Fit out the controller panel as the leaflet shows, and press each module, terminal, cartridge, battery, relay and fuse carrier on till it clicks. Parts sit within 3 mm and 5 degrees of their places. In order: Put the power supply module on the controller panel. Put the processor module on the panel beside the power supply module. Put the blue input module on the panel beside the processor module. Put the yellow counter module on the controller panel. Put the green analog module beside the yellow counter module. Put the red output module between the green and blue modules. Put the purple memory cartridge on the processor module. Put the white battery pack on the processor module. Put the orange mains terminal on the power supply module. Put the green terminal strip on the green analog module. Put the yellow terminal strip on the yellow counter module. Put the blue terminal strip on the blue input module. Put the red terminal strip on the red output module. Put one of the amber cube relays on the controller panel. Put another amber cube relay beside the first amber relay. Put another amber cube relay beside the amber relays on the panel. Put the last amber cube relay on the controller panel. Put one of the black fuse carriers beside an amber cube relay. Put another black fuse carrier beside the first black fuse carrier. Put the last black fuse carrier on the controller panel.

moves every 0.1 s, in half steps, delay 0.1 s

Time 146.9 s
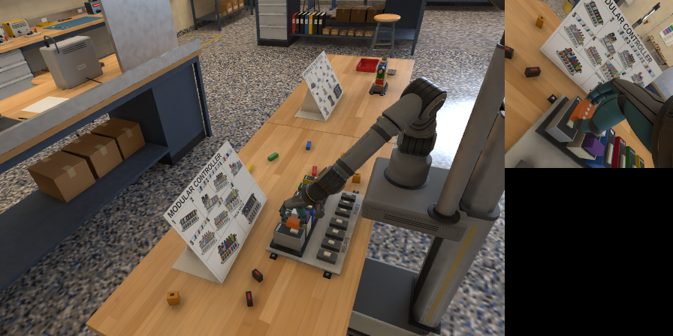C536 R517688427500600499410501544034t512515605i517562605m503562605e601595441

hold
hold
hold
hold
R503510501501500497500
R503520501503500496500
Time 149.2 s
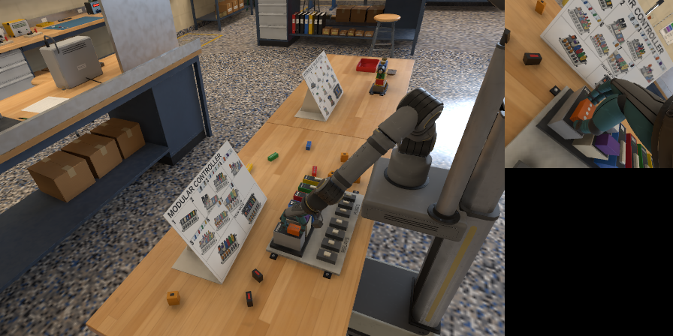C536 R517698428502600501410501545037t512513604i517563605m503563605e598600436

Rt500498500i500501500m500501500
Rt500496500i500503500m500503500
Rt500497500m500503500
R499494503t500499500i500501500m500501500
R497470508t500501500i500499500m500499500
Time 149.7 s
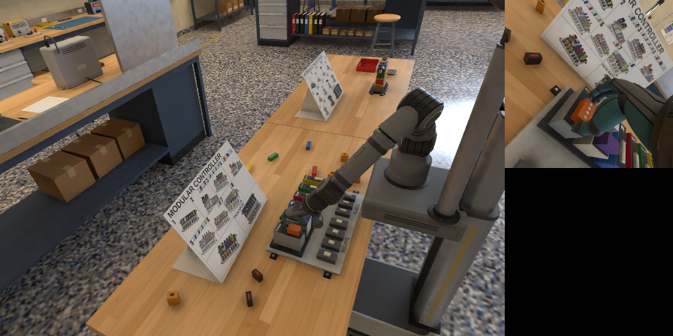C536 R517698428502600501410501545044t512509604i518566605m503567605e598600436

R497446521500502500500t500502500m500499500
R495436558500504500500i500500501
R495440597500506500500t500502500
R493454629500508500500
R492468645500510500500
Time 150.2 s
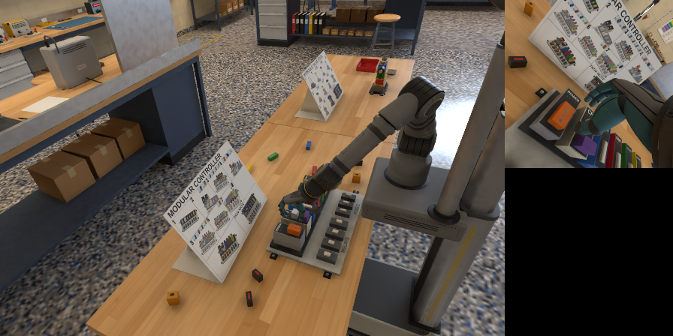C536 R517689436502600500411501546042t512511604i517566605m503566605e600595442

R491478652500510500500
R490484655500510500500
R490490655500510500500
R491492657500510500500
R491496657500512500500
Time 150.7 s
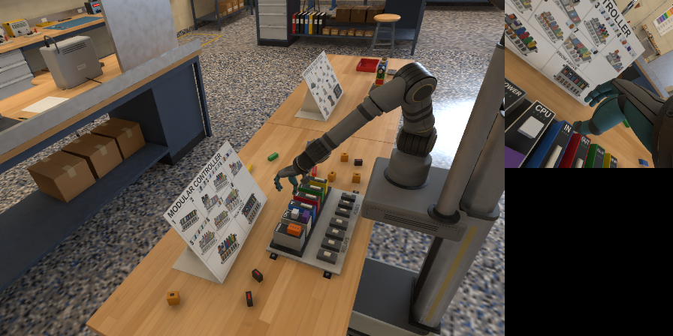C536 R514685468502600500415501552041t512512604i517566606m503566605e599589455

R493498656501512502500
R493500656501512502500
R490502655501510502500
R490506655500510500500
R491508657500510500500
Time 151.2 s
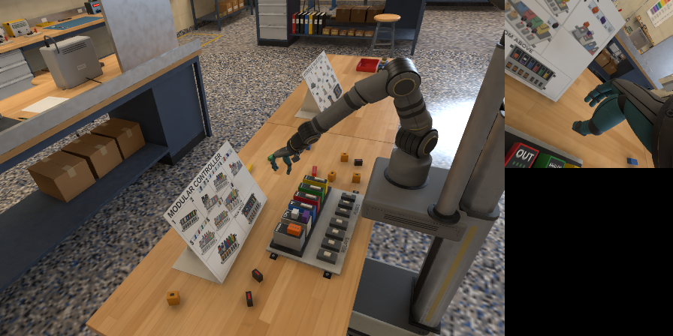C536 R511685497501600500419501558041t512512604i517566606m503566605e593590466

R491512657500510500500
R491514657501510502500
R491516657499510503500
R493520656499510503500
R493524656499510503500
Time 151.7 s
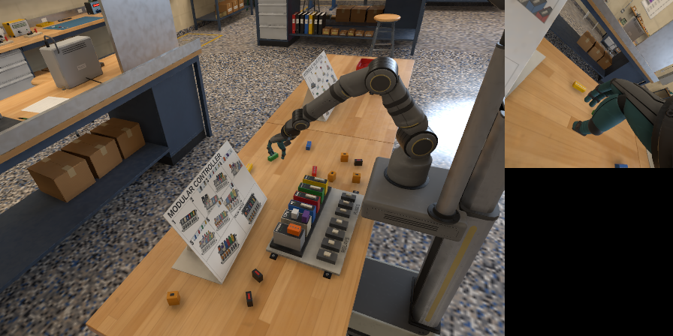C536 R509688527501600500423501563041t512512604i517566606m503566605e586594482

R494530653501510502500
R493538651501510502500
R493546647501510502500
R494558635501510502500
R494570619501510502500
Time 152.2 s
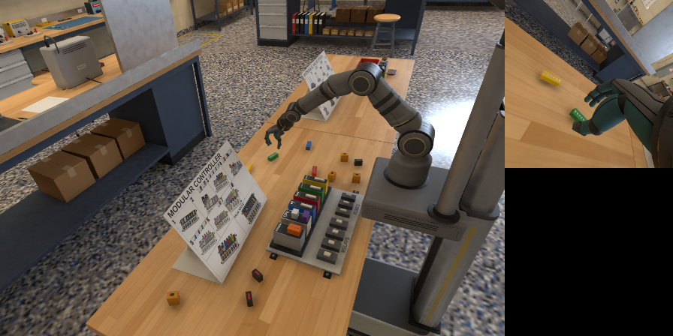C536 R507694552501600500427501568041t512512604i517566606m503566605e581602497

R498580586501508502500
R497582553501506502500
R499562525
hold
hold
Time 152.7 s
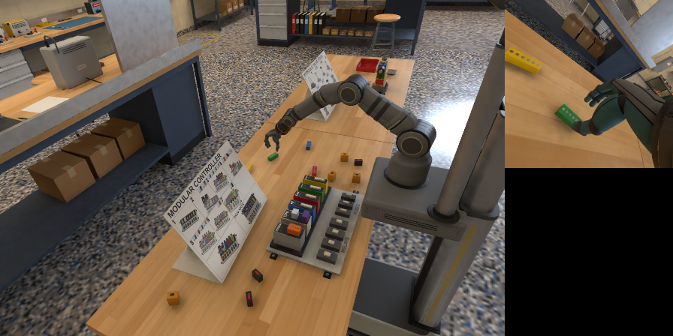C536 R506709566500600500430500571041t512512604i517566606m503566605e576617509

hold
hold
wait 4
R499500498
hold
hold
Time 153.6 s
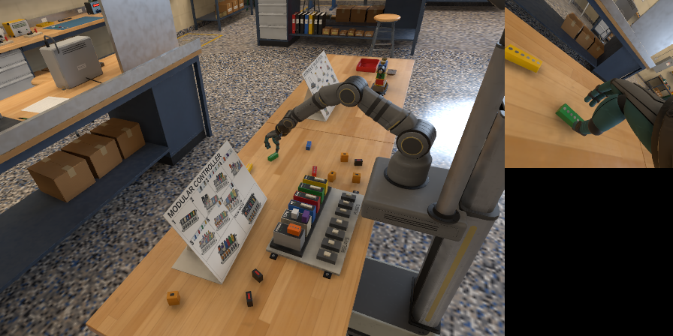C536 R506709566500600500430500571041t512512604i517566606m503566605e576617509

hold
hold
R504522498t500501500i500499499
R504544496t501508499i500494499m500498500
R504556496t500502500i500498500
R501552497t500504500i500498500m500499500
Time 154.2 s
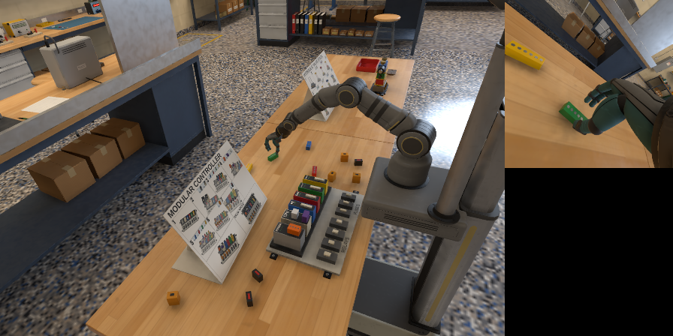C536 R506714566500600500430500571035t513516604i517562605m503564605e575619509

R500538500t501511498i500493499m500496499
R500526500t500504500i500496500m500496500
Rt500507501i500492501m500491501
Rt499505501i500498501m500490501
Rt500502500i500495500m500496500
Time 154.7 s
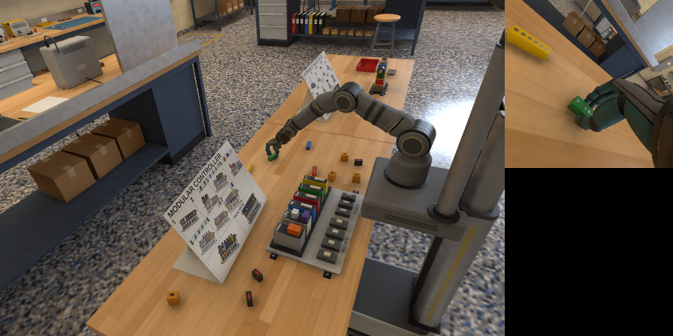C536 R506719565500600500430500571022t513523604i517556606m503558605e573623509

Rt500501500i500496500m500495500
Rt501509497i500492498m500497498
Rt502520493i500487495m500494497
Rt503527489i499484493m500493496
hold
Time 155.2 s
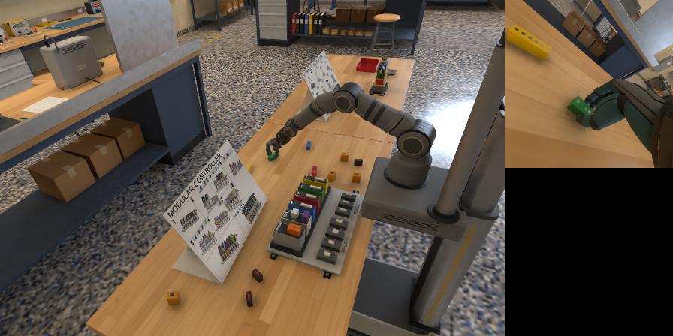C536 R506719565500600500430500571015t513525604i518552605m503553605e573623509

R500494500i499484494m501492497
R501470497498492501500
R504444494498482501500
R511424481498468501500
R517416467500456500500
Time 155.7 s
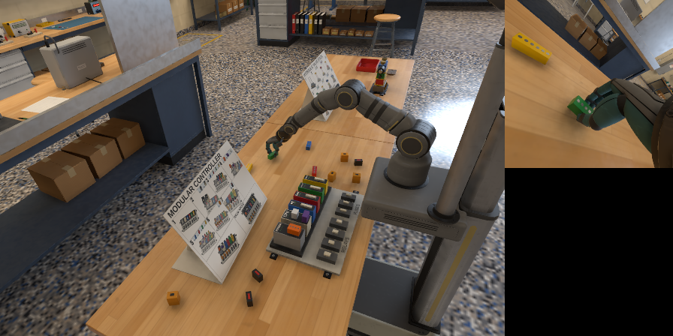C536 R507715565500600500427500568014t513526604i517553605m504553605e575621511

R523420448500448500500
R526426436500446500500
R530436425500444500500
R533446419500444500500
R536454415499444498500
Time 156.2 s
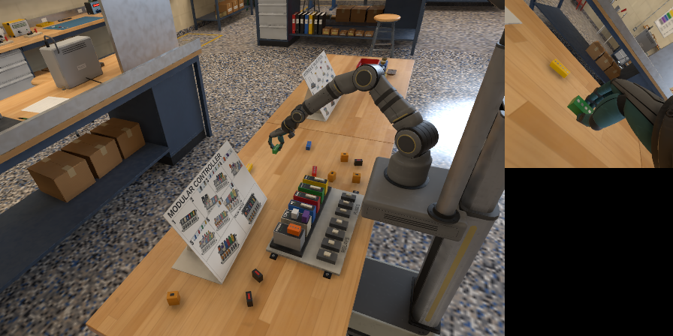C536 R512700553500600500407500537014t513526604i517553605m504553605e594607517

R537460412497444499500
R538464410497444499500
R539470409498444501500
R539474409498444501500
R539476407498444501500
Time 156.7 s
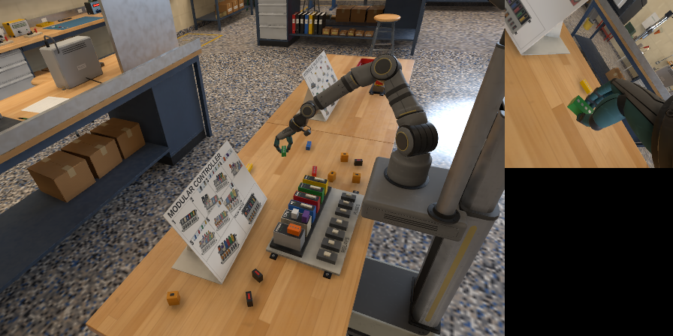C536 R519693536500600500400500501014t513526604i517553605m504553605e609604521

R539480407497444499500
R540482406497444499500
R540486406497444499500
R540486406497444499500
R539488404498444501500
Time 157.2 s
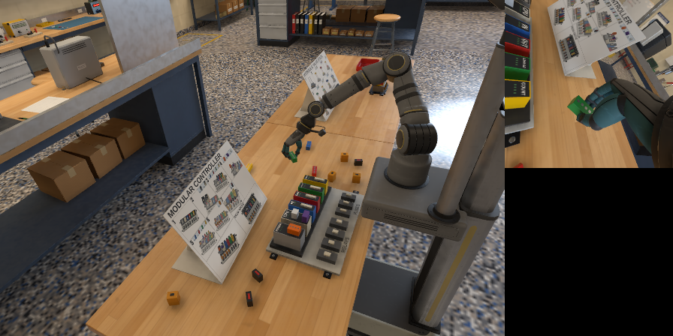C536 R527690518500600500406500465014t513526604i517553605m504553605e619605524

R540490406498444501500
R540492406498444501500e524520517
R540494406499444498500e515522517
R539496407499446498500e508520516
R539498407499446498500e500518513
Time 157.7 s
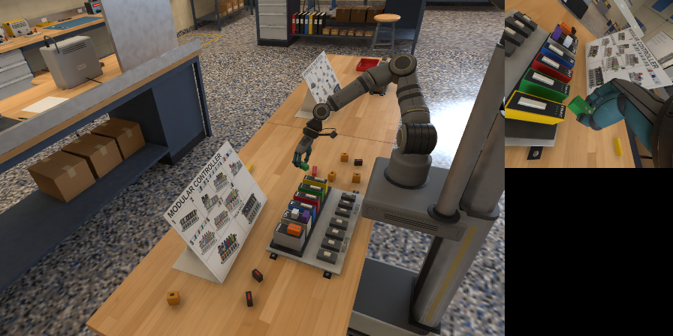C536 R535689500500600500425500434014t513526604i517553605m504553605e623608527

R539500407497446499500
R539504407497446499500
R534516420497452499500
R527528437499462498500
R516526461500476500500
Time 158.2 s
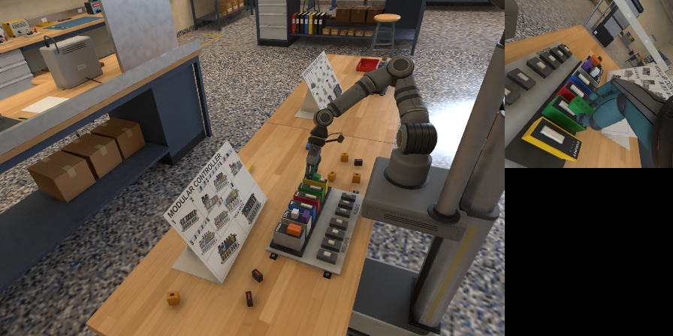C536 R542690485501600499449500414014t513526604i517553605m504553605e621610529

hold
R503506492
Rt502524490i500483493
hold
hold
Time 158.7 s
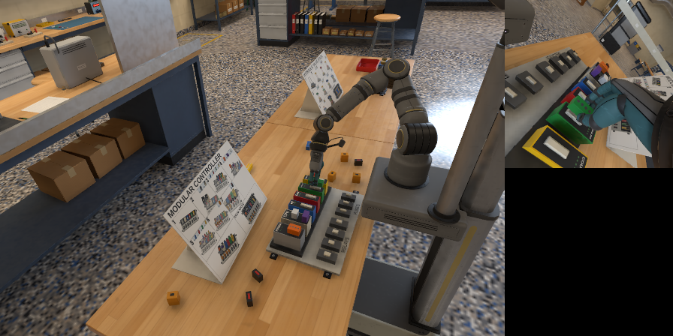C536 R544693481501600500456500410014t513526604i518553605m504554605e619612530

R500506504493498499500
R499512507487496502500
R499518507487494502500
R498522505492496502500
R498524501
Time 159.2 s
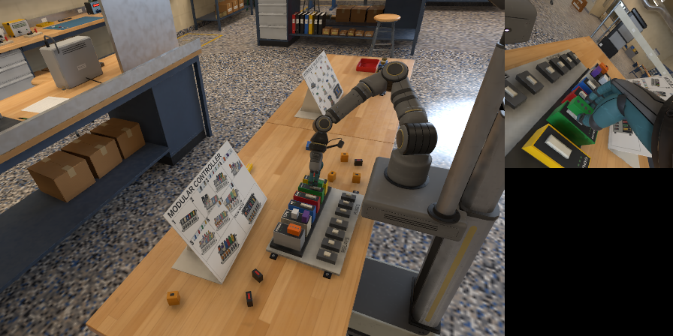C536 R544695482500600494458495409014t513526604i518553605m504554605e619617532

R498526501
R500526500
R501528502
R500528500
R500530500
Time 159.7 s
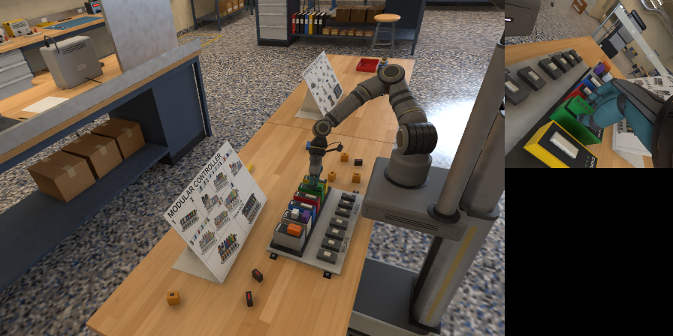C536 R544699482500600494458494410014t513526604i518552605m504553604e617619533

hold
R500526500
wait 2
R500512500
R500500500t502519493i499487495m500494498
R500498500t500506499i500496499m500498500
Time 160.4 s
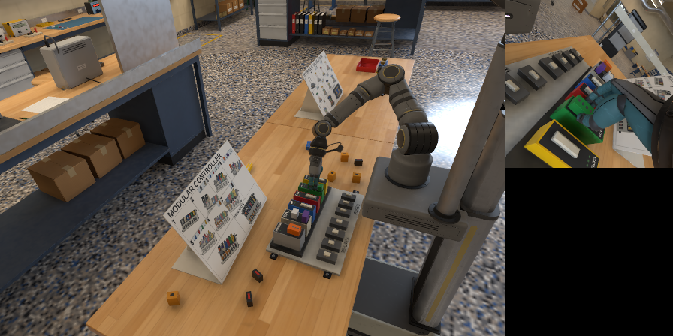C536 R544699482500600494458495410014t513526603i518552605m504553604e617619533

R500498500t500499500i500501500m500501500
Rt500499500i500501500m500501500
Rt500499500i500502500m500502500
Rt500499500i500502500m500502500
R498496501t500498500i500502500m500503500
R494472505500504500500t500492500i500506500m500506500
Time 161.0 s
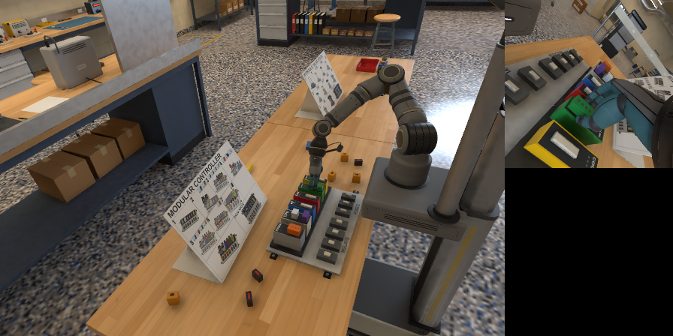C536 R544699482500600494458494409020t513523604i518555605m504555605e617619533

R485448514500512500500i500506500
R466442535500524500500t500495500m500504500
R445452556502536499500
R428470571502546499500
R418480581502550499500i499501500
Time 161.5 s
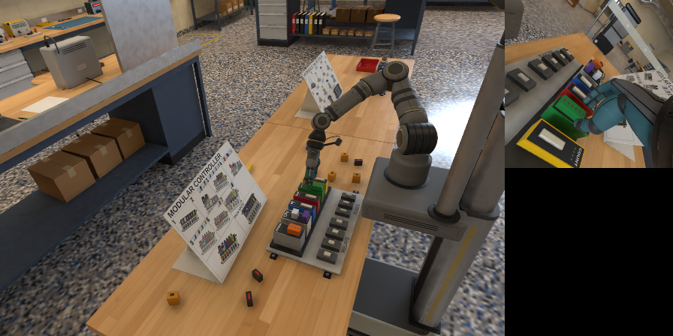C536 R538691487500600494447495415033t513516604i518562605m504562605e619614531

R414488583503552501500
R415492585503552501500m499501501
R415496585503552501500
R415498585502552499500
R413502586502552499500
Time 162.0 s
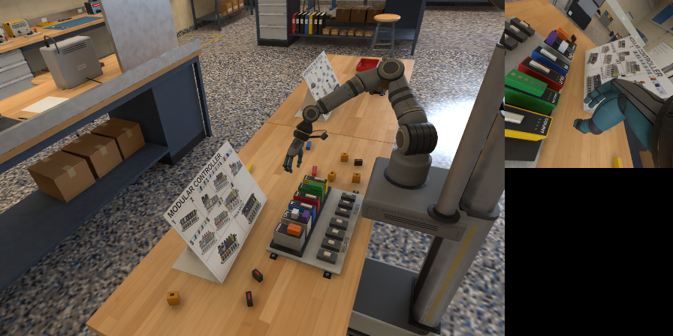C536 R522689502499600495422496438034t513516604i517562605m503563605e612612528

R412504584503552501500
R413508586504552500500
R415508585504552500500
R415512585504554500500
R414514583502554499500
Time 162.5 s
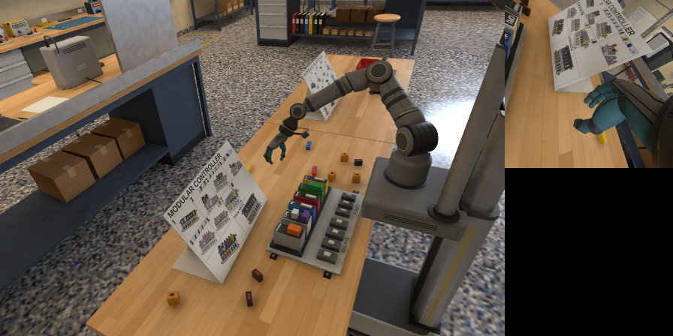C536 R505690518499600497405498468034t513516604i517562605m503563606e599612524

R414518583502554499500
R416522582502552499500
R416528582504552498500
R418536581504552498500
R422548577504552498500
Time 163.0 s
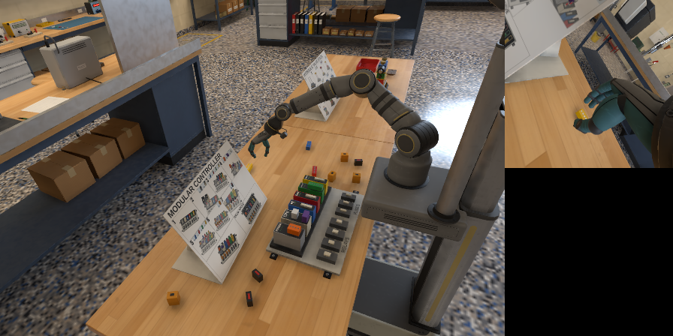C536 R488694534499600498400499503034t513516604i517562605m503563606e583619518

R429560569504552498500
R447572551504544500500
R466576530504534500500
R483560515503520501500
hold
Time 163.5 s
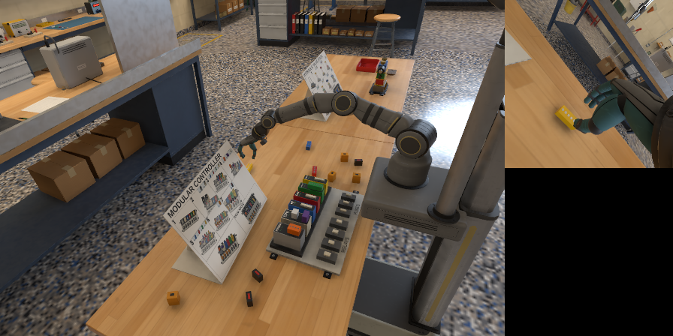C536 R477706545500600499405500532034t513516604i517562605m503563606e571634512

hold
hold
hold
hold
hold
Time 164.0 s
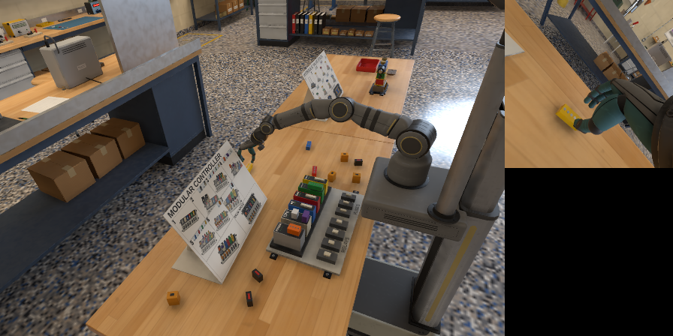C536 R476709545500600500406500534034t513516604i517562605m503563606e570635512

R503524496
R506544495502498499500
R506558495
R503552496t500502501i500498501m500497500
R502538499500500500500t500507501i500493501m500491500
R500524500t500511500i500489500m500489500
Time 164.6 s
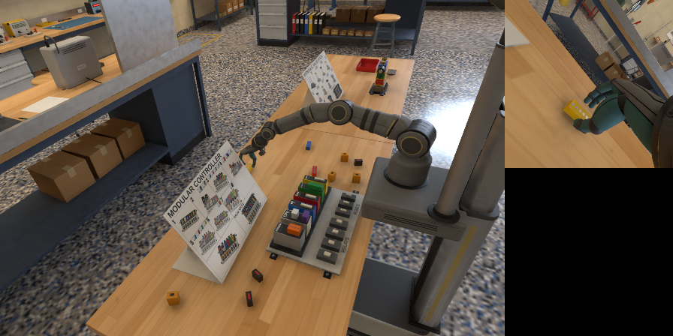C536 R477716545500600500406500534034t513516604i517562605m503562606e569639511

Rt500508499i500495499m500497499
Rt500501500i500496500m500498500
Rt500504499i500495499m500497499
Rt501513496i500488497m501493498
Rt502523491i500484494m501491497
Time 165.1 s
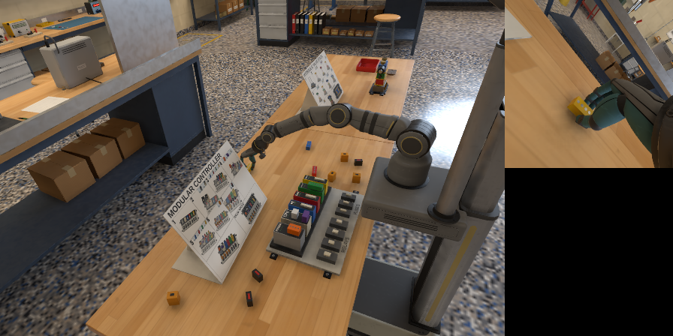C536 R477719545500600500406500534017t513524604i517553606m503553605e569641511

Rt503525489i499483493m501491496
Rt503525490i499483493
Rm500490496
R502496499500498500500
R507474492500492500500i499483493
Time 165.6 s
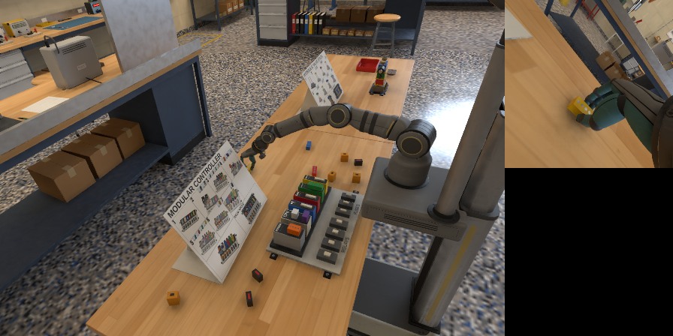C536 R477719545500600500406500534014t513525604i518552605m504552605e569641511

R513450480500482500500
R522430464500470500500
R532422448500458500500e553420534
R540422437500452500500e562424539
R544422431500448500500
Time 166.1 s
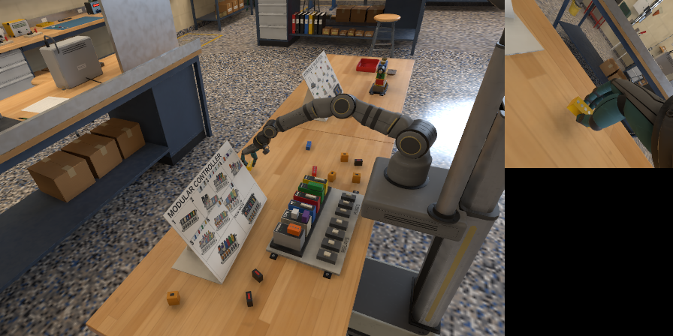C536 R480710539500600501402500519014t513525604i519552605m504552605e576628516

R547422428500446500500
R546424426500446500500
R546424426500446500500
R544426427499446498500
R542430432497450499500
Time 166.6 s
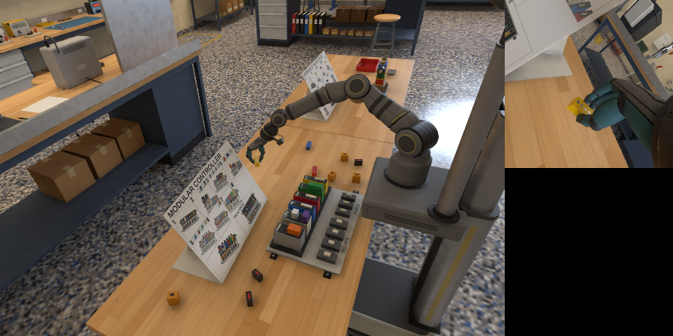C536 R488697527499600501401500488014t513525604i519552605m504552605e585619520

R539436438497454499500
R528454457497468499500
hold
hold
R502496499500496500500
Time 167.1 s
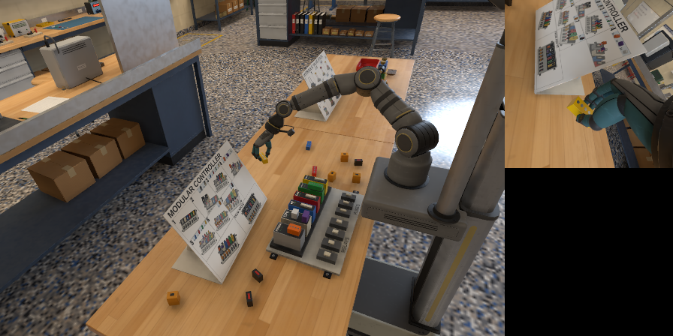C536 R495686516499600501408500462014t513525604i519552605m504552605e592615523

R500498500
hold
hold
B499499500
B492495500
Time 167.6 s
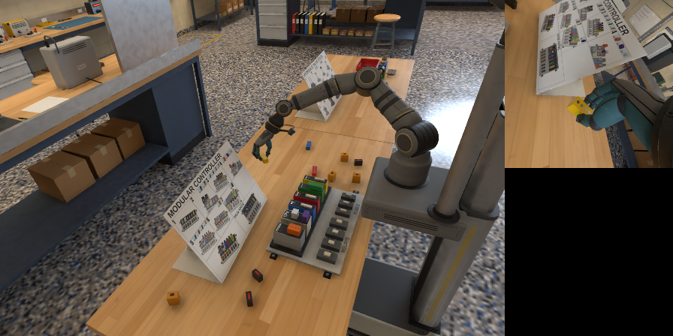C536 R495686516499600501408500460014t513525604i519552605m504552605e593615523

B480488499
Rt504525490 B467479498
B457473498
B451469498
B451470498
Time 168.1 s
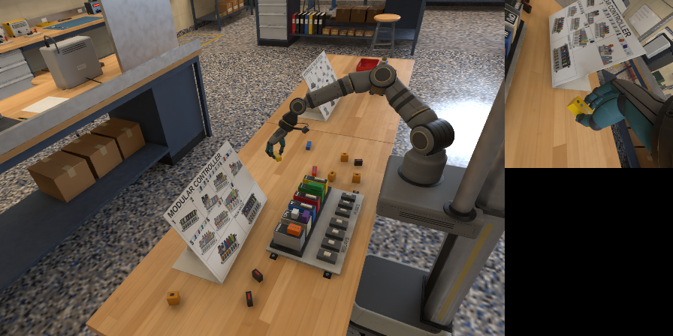C536 R512686519500600501408500461014t514525604i519552605m504552605e606615525

B457473498
B468480498
B482489499
hold
hold
